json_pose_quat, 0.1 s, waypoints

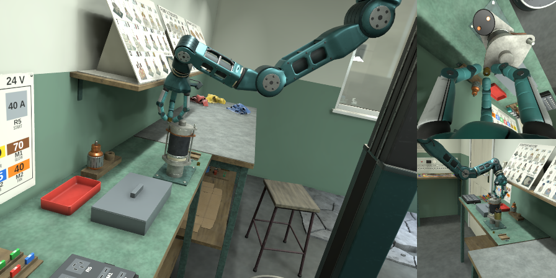R 613 112 218, 7 1 -100, -43 90 -2, 23, tips 0 -20 152, 16 9 152, -18 10 152. Base. Camera 273 985 462, 21 -93 -31, -95 -27 18
{"arm": {"position": [0.613, 0.112, 0.218], "rotation": [0.036, -0.220, 0.975, -0.001], "gripper": 0.023, "thumb": [0.000, -0.020, 0.152], "index": [0.016, 0.009, 0.152], "middle": [-0.018, 0.010, 0.152]}, "base": [0.000, 0.000, 0.000]}

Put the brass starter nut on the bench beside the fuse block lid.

{"arm": {"position": [0.613, 0.112, 0.216], "rotation": [0.031, 0.171, 0.985, 0.011], "index": [0.018, 0.010, 0.153], "middle": [-0.018, 0.011, 0.152]}}
